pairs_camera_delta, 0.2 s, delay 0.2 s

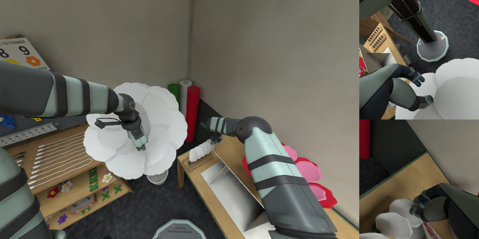R 219 155 797, -25 78 57, 83 -14 55, 0, tips 13 34 104, 20 45 105, 5 44 105, -8 34 51. L -181 97 508, -31 32 89, -58 -81 9, 31, tips 13 -18 104, 20 -61 106, 5 -61 105, -8 -34 55. Base. Camera 826, 0 -71 -71

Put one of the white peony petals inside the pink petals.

R: position x=+17 y=-38 z=-24 thumb thumb_x=+1 thumb_y=+11 thumb_z=-4 index index_x=-1 index_y=-4 index_z=-1 middle middle_x=+0 middle_y=-7 middle_z=-4 ring ring_x=+0 ring_y=+0 ring_z=-2 | L: position x=+0 y=+0 z=+0 grip=+1 thumb thumb_x=+0 thumb_y=+0 thumb_z=+0 index index_x=+0 index_y=+0 index_z=+0 middle middle_x=+0 middle_y=+0 middle_z=+0 ring ring_x=+0 ring_y=+0 ring_z=+0 | base forward=+0 left=+0 turn_left=+0.0
